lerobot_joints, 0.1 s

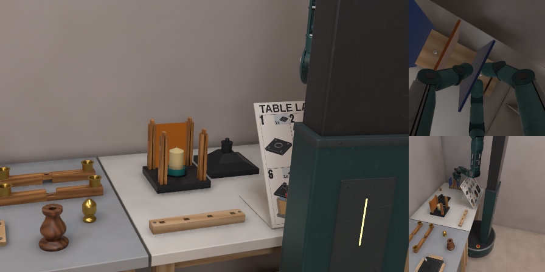R joints 33 -5 91 17 -37 121, 399 -240 883, 12 -46 -88, -99 -14 -6, 15, tips 0 -15 153, 14 8 153, -14 8 152. Torso joints 845. Base. Camera -1012 539 1350, 92 -24 -31, -23 -97 5
{"j1.pos": 33.1, "j2.pos": -4.9, "j3.pos": 90.8, "j4.pos": 16.9, "j5.pos": -37.4, "j6.pos": 120.8, "grip.pos": 10, "thumb_x.pos": 0.0, "thumb_y.pos": -15.0, "thumb_z.pos": 152.5, "index_x.pos": 13.7, "index_y.pos": 7.9, "index_z.pos": 152.5, "middle_x.pos": -14.3, "middle_y.pos": 8.2, "middle_z.pos": 152.2, "t1.pos": 844.9, "forward.pos": 0.0, "left.pos": 0.0, "turn_left.pos": 0.0}

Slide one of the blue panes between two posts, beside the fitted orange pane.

{"j1.pos": 33.1, "j2.pos": -4.9, "j3.pos": 90.9, "j4.pos": 16.9, "j5.pos": -37.5, "j6.pos": 120.8, "grip.pos": 4, "thumb_x.pos": 0.0, "thumb_y.pos": -10.0, "thumb_z.pos": 152.5, "index_x.pos": 9.7, "index_y.pos": 4.9, "index_z.pos": 152.5, "middle_x.pos": -11.1, "middle_y.pos": 6.7, "middle_z.pos": 152.2, "t1.pos": 844.9, "forward.pos": 0.0, "left.pos": 0.0, "turn_left.pos": 0.0}
